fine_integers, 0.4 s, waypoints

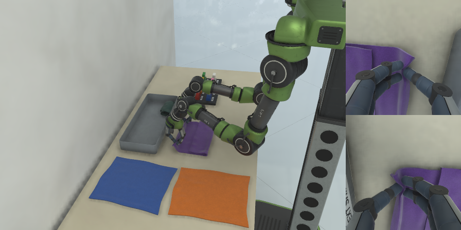R 584 -132 35, -5 -2 -100, -94 -34 6, 0, tips 0 -10 146, 12 5 146, -12 5 147. L 555 79 46, -6 -1 -100, 99 12 -6, 0, tips 0 8 145, 12 -8 146, -12 -9 146. Base. Camera 5 1274 1080, 36 -75 -55, -91 -40 -4
58423,-13223,3466,25290,-17829,-522,0,0,-983,14580,1151,538,14629,-1152,499,14674,55493,7891,4641,-20546,-23237,662,0,0,822,14528,1151,-848,14624,-1151,-870,14574,0,0,0

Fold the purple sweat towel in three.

54698,-13713,7143,25851,-17270,-242,0,0,480,13866,1152,-447,14197,-1151,-644,14192,51186,7244,7975,-20648,-23363,396,0,0,-480,13909,1152,178,14229,-1151,-29,14222,-10,6,1
